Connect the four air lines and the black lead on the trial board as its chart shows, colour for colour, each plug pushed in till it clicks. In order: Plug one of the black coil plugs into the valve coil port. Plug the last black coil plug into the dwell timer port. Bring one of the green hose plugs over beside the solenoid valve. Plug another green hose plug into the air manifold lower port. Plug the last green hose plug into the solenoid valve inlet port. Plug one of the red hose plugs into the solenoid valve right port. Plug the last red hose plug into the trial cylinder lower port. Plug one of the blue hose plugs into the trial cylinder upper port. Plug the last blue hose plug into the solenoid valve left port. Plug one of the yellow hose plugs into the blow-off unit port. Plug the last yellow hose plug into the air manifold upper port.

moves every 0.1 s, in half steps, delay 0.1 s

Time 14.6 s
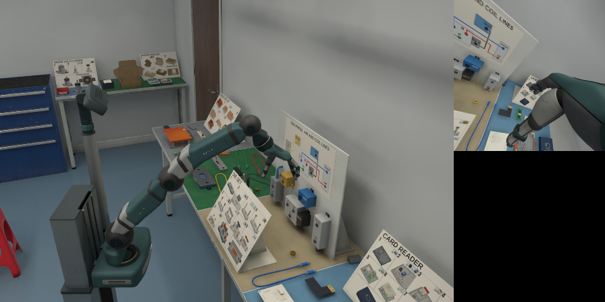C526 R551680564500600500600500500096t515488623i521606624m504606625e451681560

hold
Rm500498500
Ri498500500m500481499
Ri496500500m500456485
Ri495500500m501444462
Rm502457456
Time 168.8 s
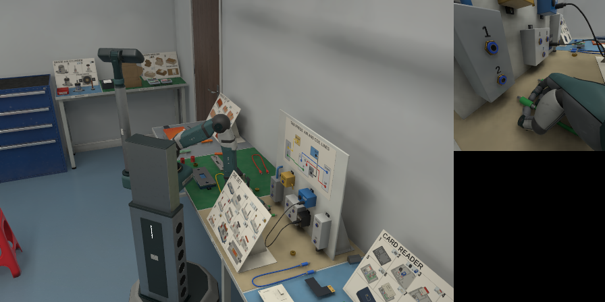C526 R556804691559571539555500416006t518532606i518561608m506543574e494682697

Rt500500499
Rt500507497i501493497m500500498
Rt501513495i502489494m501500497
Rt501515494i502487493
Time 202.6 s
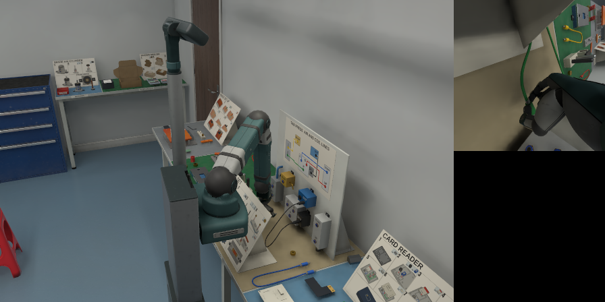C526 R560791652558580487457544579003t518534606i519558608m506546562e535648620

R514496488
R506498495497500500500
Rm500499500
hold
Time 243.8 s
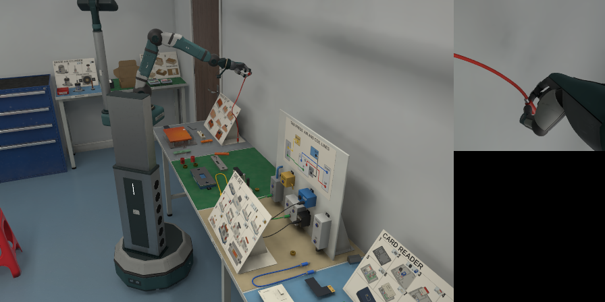C526 R535653831575545452560485579002t517535606i519558607m507546562e396598825

R471440590503484500500t503521487i504480486
R470442592503484500500
R469446594503484500500
R468450595504482498500
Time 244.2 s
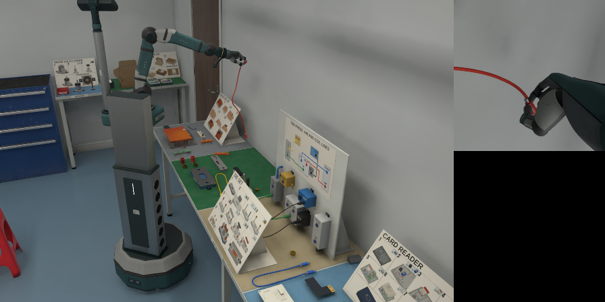C526 R529640850580545461550484585002t517535606i519558607m507546562e389597826

R466452597506482499500
R464456597504482501500
R461458598504482501500
R460458599506482499500
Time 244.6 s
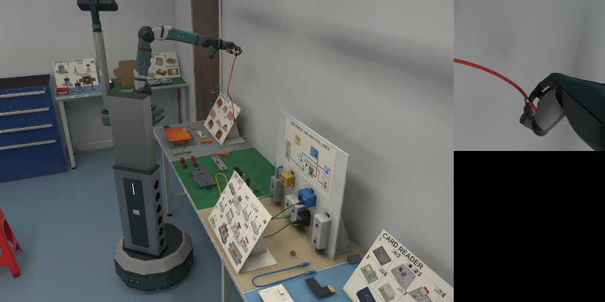C526 R522630870585546473539481590002t517535606i519558607m507546562e385596827

R458460598506482499500
R456462597504482501500
R452464596506482502500
R449464597506482502500
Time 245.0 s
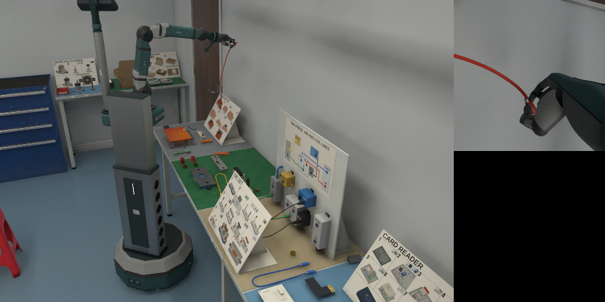C526 R513622890588546486526478594002t517535606i519558607m507546562e383596828

R446464594506482502500
R444466593504482501500
R441468591504480501500
R437468590506482502500
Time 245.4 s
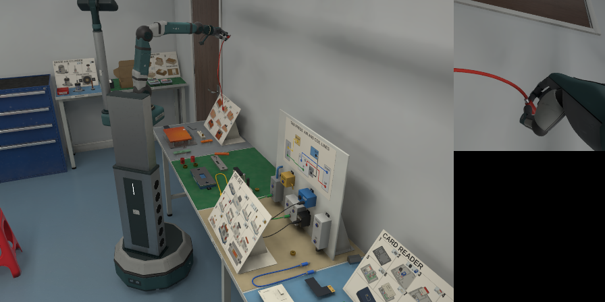C526 R502614910588547500514475596002t517535606i519558607m507546562e382596830

R434470590508482503500
R432470586506482502500
R431472584505482504500
R431474578505482504500
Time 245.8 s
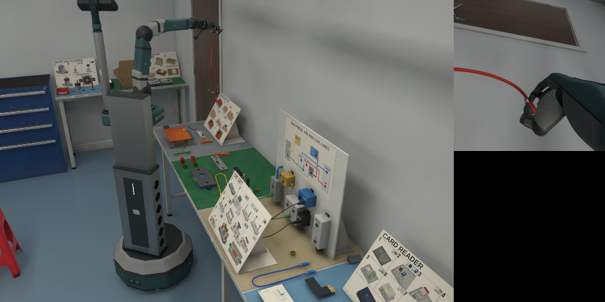C526 R488607929586549514501471596002t517535606i519558607m507546562e382596832

R435478569505484504500
R443480558503486502500
R455486544503490502500
R466490532503492502500t503517490i503483488
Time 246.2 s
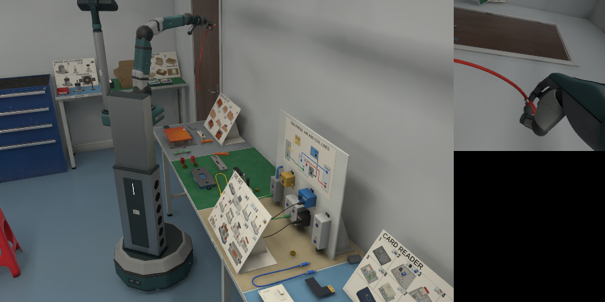C526 R476603943583550524492468595002t517535606i519558607m507546562e382596834

R479494519t503513493i503486491m500500499
Rt502509496i501490494
hold
hold
